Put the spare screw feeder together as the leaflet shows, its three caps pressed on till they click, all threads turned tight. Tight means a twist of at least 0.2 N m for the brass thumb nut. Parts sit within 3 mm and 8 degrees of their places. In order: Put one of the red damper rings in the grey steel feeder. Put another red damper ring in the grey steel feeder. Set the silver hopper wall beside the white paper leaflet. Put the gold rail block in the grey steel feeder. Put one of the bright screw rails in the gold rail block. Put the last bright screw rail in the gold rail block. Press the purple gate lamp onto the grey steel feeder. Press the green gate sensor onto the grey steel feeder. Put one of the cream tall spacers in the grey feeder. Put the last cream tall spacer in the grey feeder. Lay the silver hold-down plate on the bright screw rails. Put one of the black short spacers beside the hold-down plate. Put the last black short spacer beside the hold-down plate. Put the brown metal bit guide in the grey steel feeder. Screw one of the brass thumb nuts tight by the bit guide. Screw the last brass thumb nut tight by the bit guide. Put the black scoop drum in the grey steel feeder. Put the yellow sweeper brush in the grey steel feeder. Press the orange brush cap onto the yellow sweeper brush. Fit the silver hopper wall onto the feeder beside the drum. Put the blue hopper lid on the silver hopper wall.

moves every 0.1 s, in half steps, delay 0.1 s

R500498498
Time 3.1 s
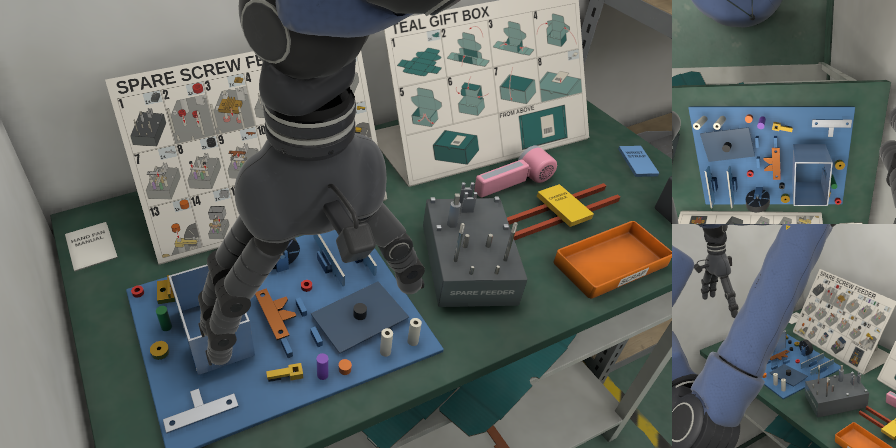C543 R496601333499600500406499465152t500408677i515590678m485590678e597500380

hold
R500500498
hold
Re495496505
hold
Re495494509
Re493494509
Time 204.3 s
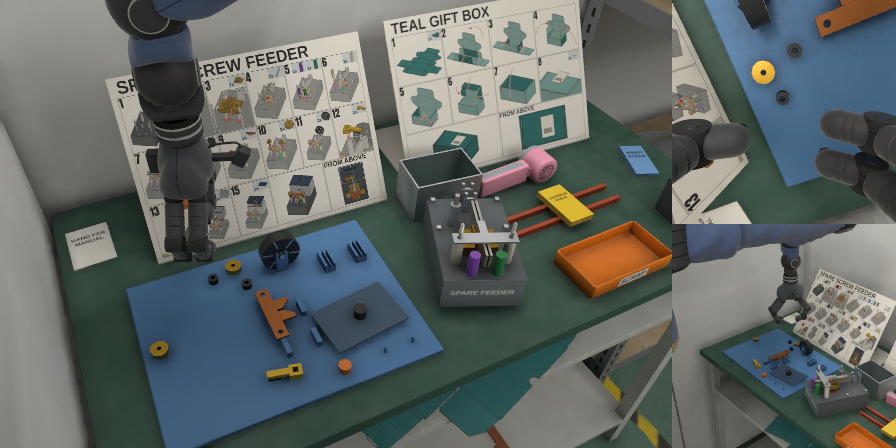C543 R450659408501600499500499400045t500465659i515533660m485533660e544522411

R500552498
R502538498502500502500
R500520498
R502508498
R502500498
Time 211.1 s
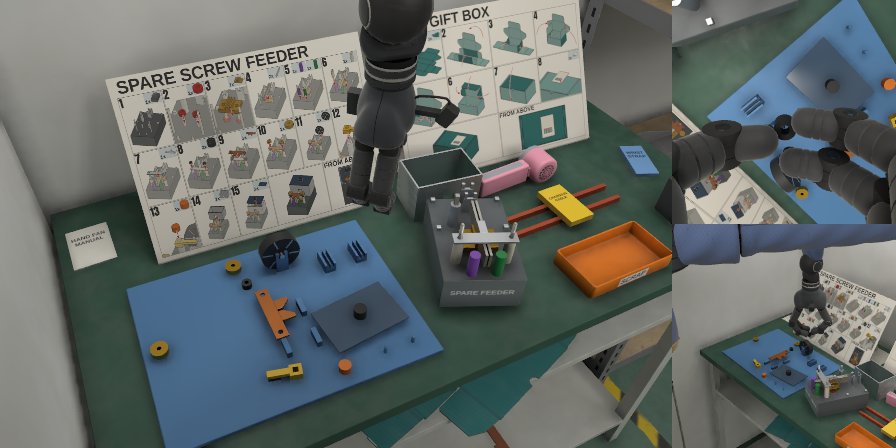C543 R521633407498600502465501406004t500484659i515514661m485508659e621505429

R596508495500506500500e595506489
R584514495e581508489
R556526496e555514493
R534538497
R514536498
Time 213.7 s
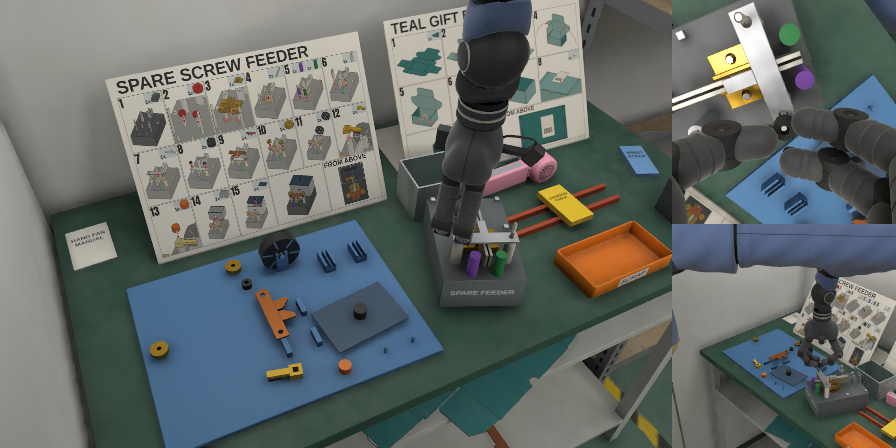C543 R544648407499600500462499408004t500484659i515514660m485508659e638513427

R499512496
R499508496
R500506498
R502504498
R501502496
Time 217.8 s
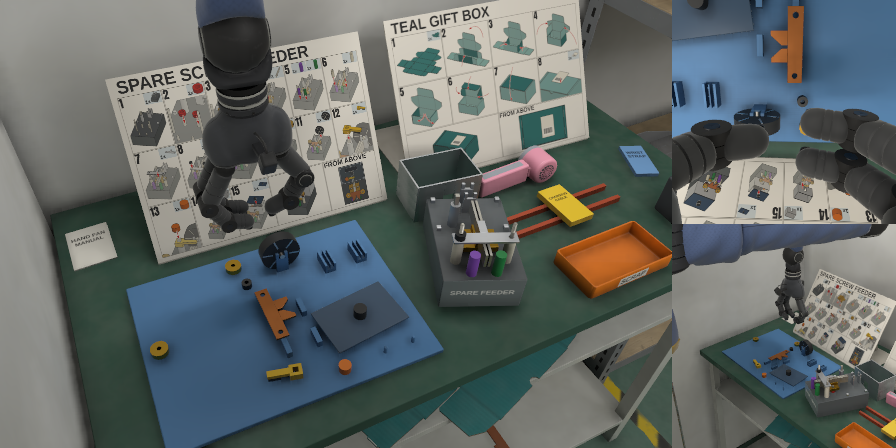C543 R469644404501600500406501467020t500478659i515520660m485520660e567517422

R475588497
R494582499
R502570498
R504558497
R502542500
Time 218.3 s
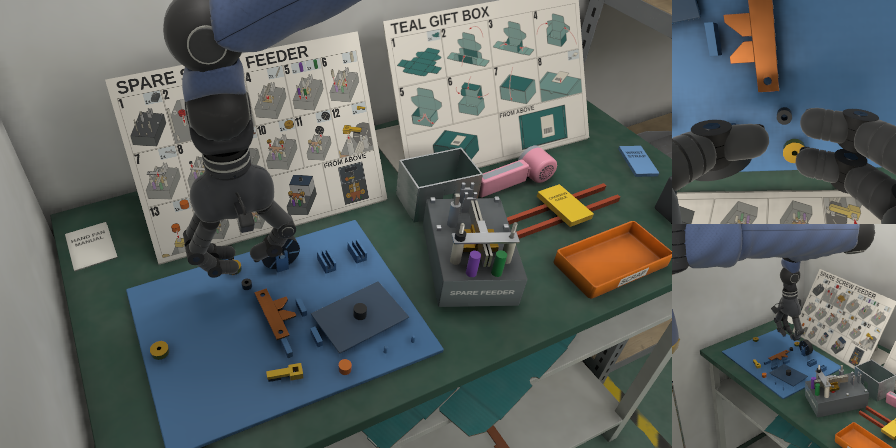C543 R466666404501600500405501469020t500478659i515520660m485520660e561531418

R502530498
R502514498e497510496
hold
R499498496500500502500
hold
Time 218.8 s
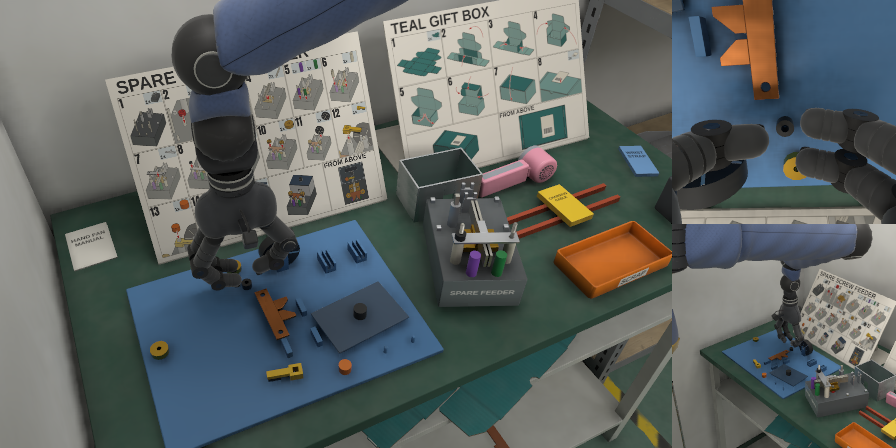C543 R466671404500600500405500469020t500478659i515520660m485520660e561533417

hold
R501508496
R501520494
R501528494
R499526496
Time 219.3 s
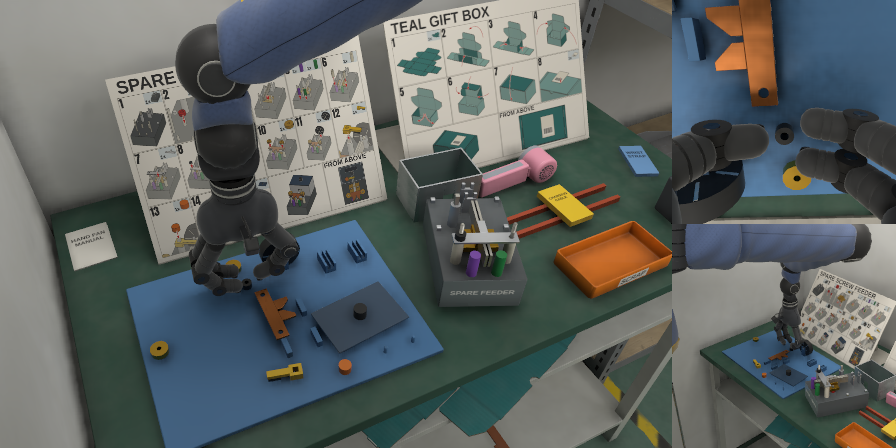C543 R466675403500600500405500469020t500478659i515520660m485520660e560536416

R500520498
R500514498
R500506498
hold
hold
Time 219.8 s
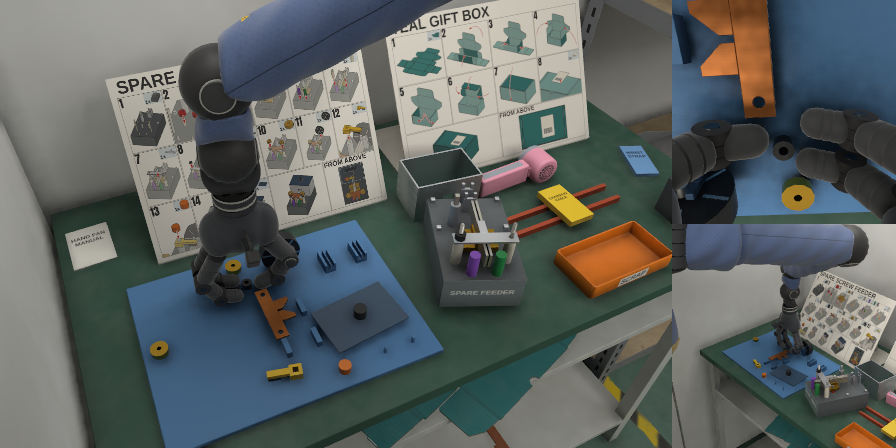C543 R466679403500600500405500469020t500478659i515520660m485520660e559539415

hold
Rt500507500i500495500m500496501
hold
Ri500495500m500495500
Rt500504500i500495500m500494500
Rt500498500i500495500m500499500
Ri500495500
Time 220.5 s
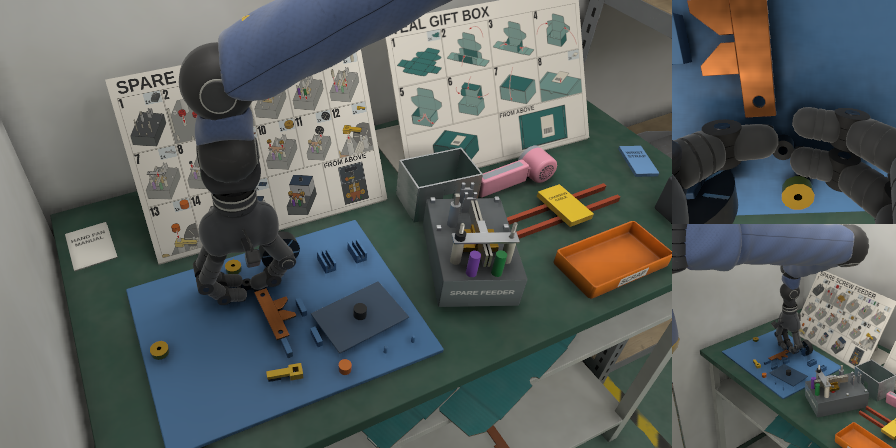C543 R466679403500600500405500469008t500484659i515514660m485515661e560539415

Ri500495500
Rt500501499i500500499m500498499
Rt500504499i500500499m500497499
Ri500500499m500496498
Rt500503499
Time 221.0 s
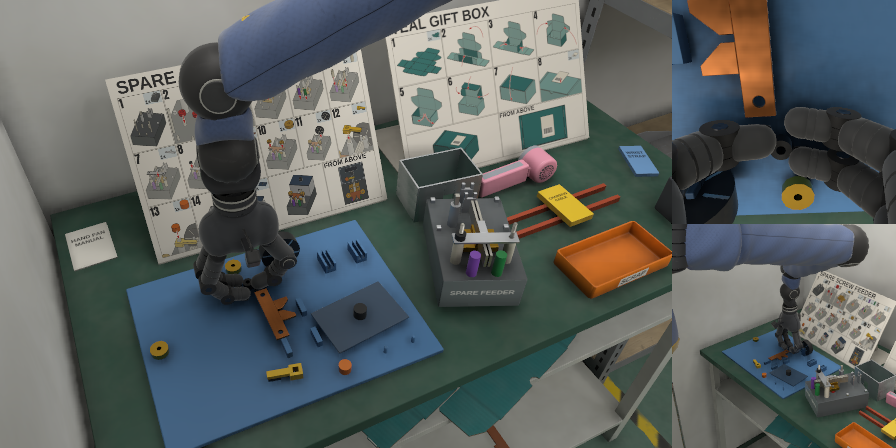C543 R466679403500600500405500469006t500484659i515510659m485514660e560539415

hold
Rm500497499
hold
hold
R499484496
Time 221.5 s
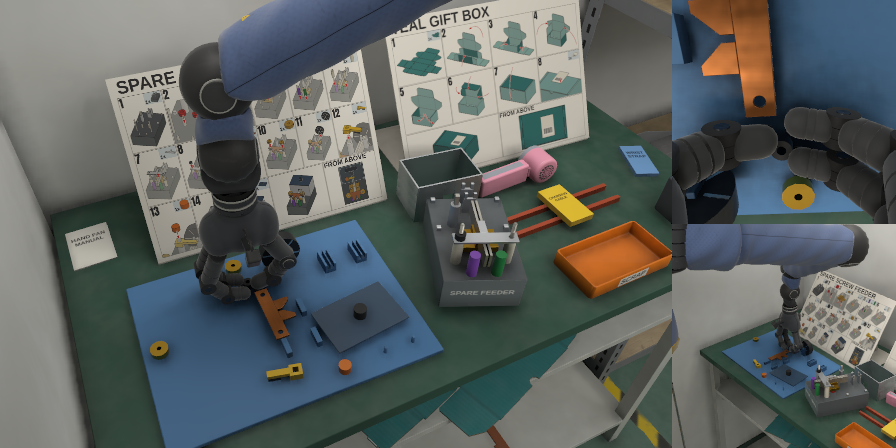C543 R466679403500600500405500469005t500484659i515510659m485514660e560539415

R499468496e499480504
R500452498
R500438498
R500422498
R502410498500498498500e512450513
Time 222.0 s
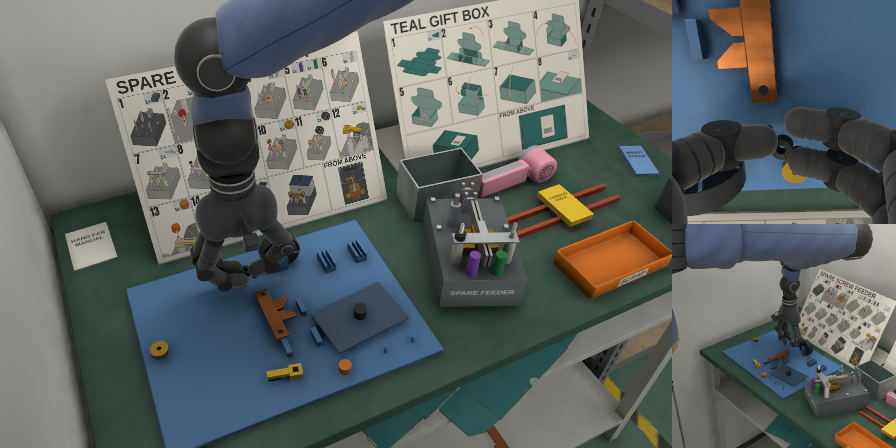C543 R466667403499600501405499469005t500484659i515510659m485514660e562530418

R508400499500492498500e514440514
R516398498500484498500e522438515
R534408499500470498500e535442518
R552424499500460498500e551446519
R571442501500456498500e561456520
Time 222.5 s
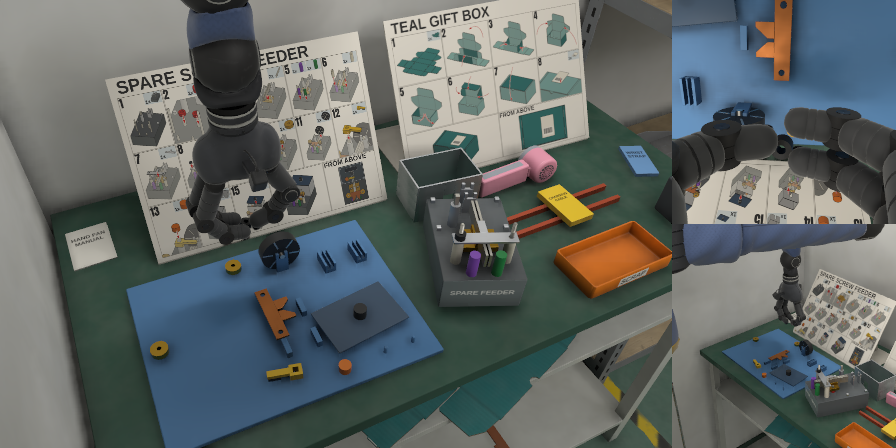C543 R472642403499600501412500453005t500484659i515510659m485514660e572513424

R579458501500454498500
R585474501500452498500
R587484500500454498500e575476516
R587488500500454500500
R589494500502454498500
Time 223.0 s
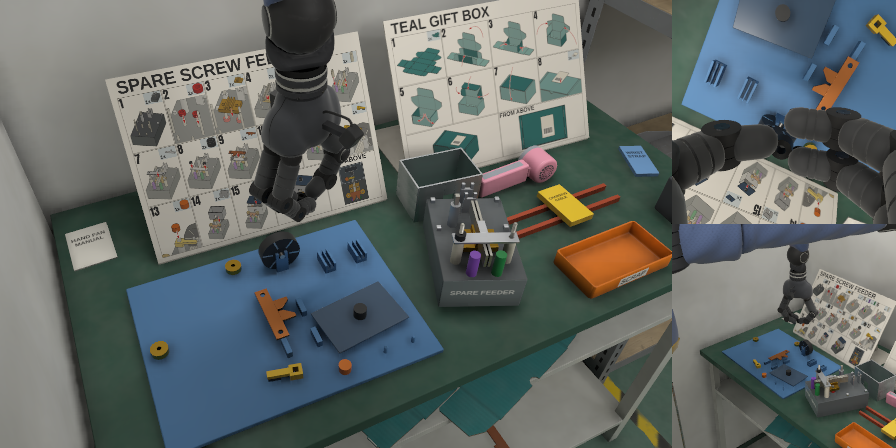C543 R494633405498600502441501420005t500484659i515510659m485514660e594505428

R589496500502454498500
R587496500500454498500
R589498502500456498500e585488503
R589498500502456498500
R587496500502454498500
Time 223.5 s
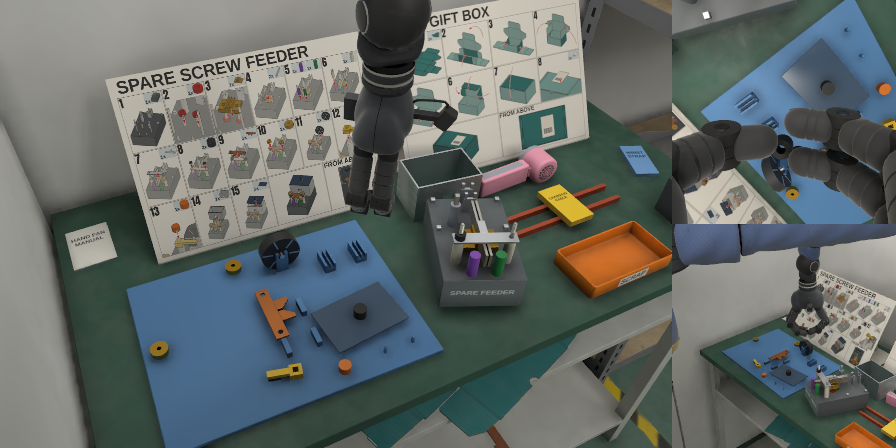C543 R519633406498600503481502402005t500484659i515510659m485514660e617502429

R587498500502454498500
R589498500502456498500
R589498500502456498500
R591500502502456498500e598498481
R593502502500458500500e602500476
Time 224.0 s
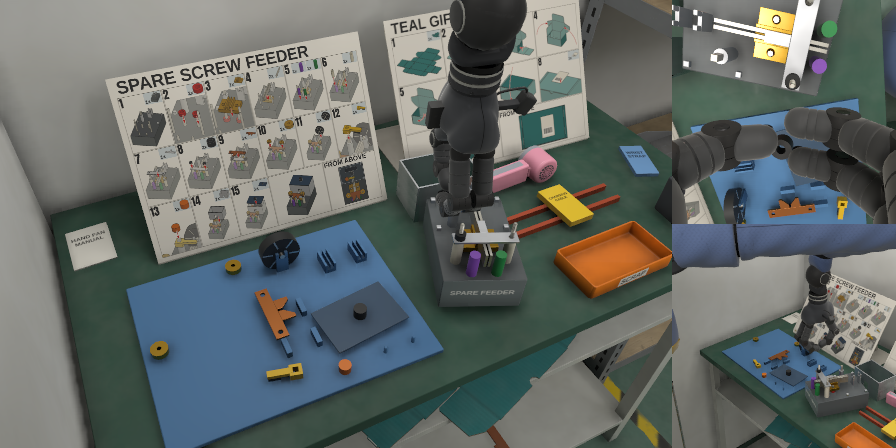C543 R544633407498600504525504403005t500484659i515510659m485514660e642501426

R591506500500472498500
R585512501502486498500
R562530498
R536534499e541532486
R516534500e523536493
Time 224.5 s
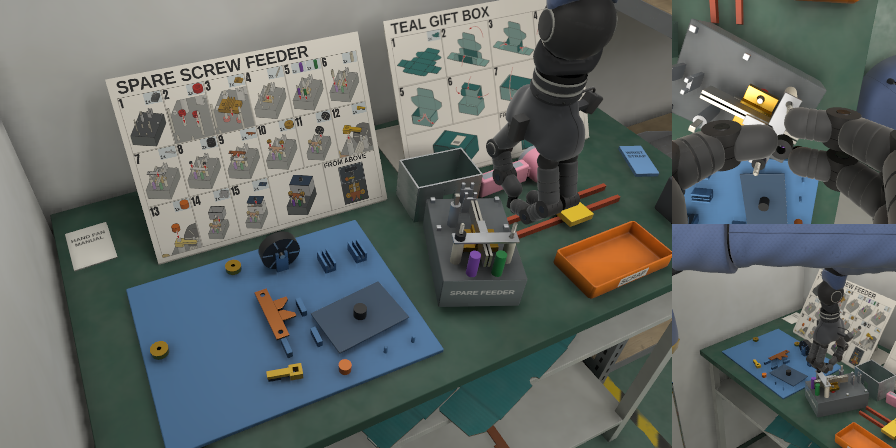C543 R565638408498600504543505410005t500484659i515510659m485514660e662506420

R504528497500500500500
R499514496
hold
hold
Rt500503498i500499500m500498500
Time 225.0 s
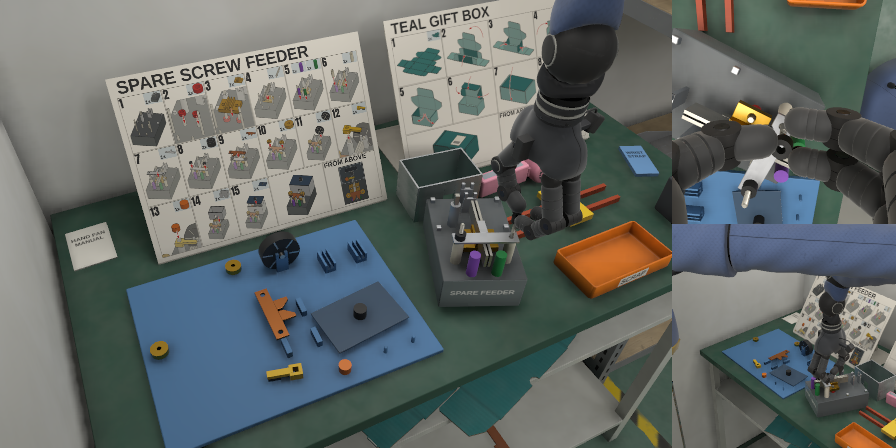C543 R567644408498600504543504410005t500484659i515510659m485514660e663509420

hold
R498498498
hold
hold
Rm500496499
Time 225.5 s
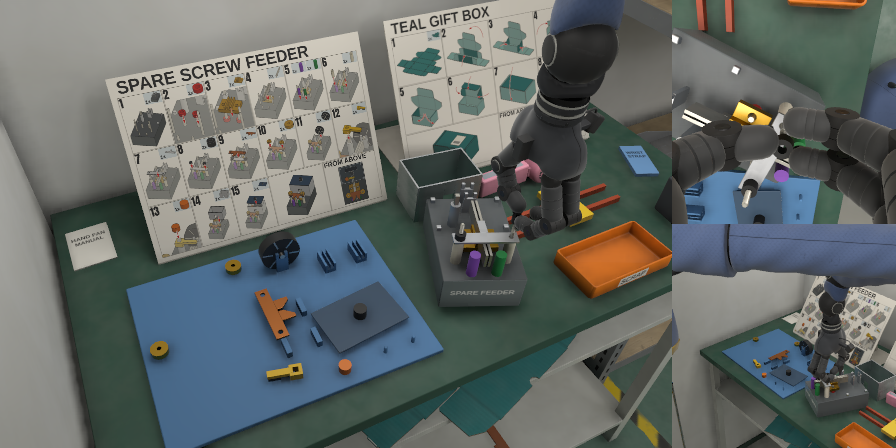C543 R567644408498600504543505410005t500485658i515509659m485515661e663509420

hold
hold
R499496496504500499500
R497496496508500501500
R497498496510500501500
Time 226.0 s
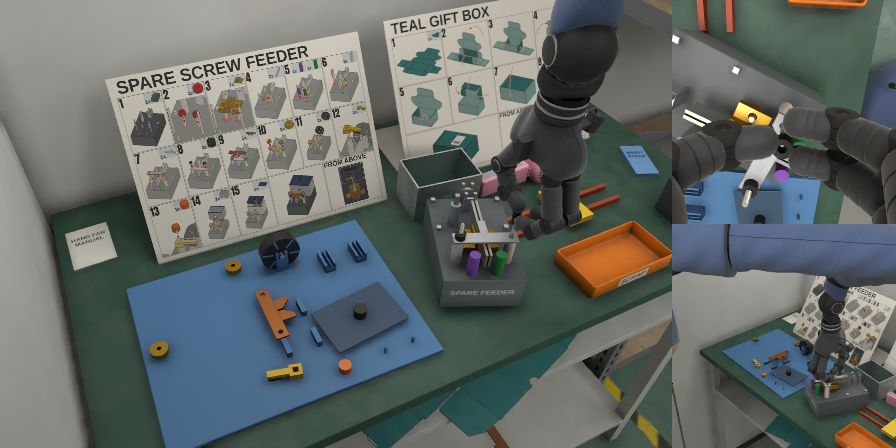C543 R567644408498600506543506410005t500484659i515509659m485514661e662509420

R499498496510500499500
R499498496
R500500498504500499500
R502502498
R500502498
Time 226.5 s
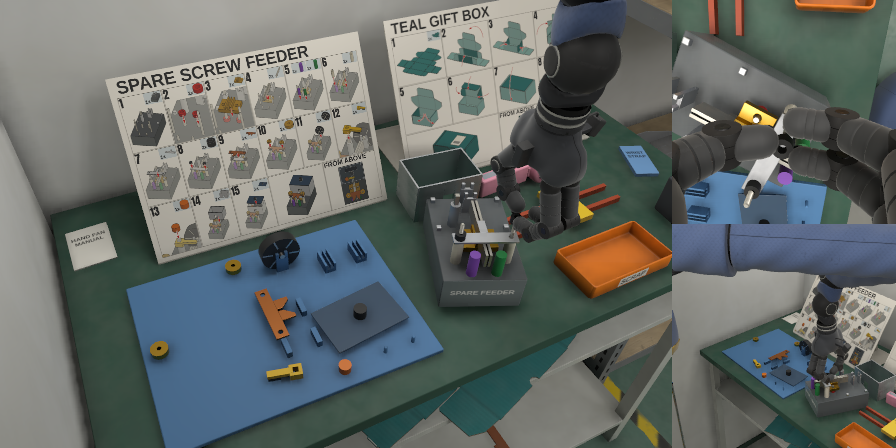C543 R567644408499599512543512410005t500484659i515509659m485514661e660510421

R500502498
R499504496
hold
hold
hold
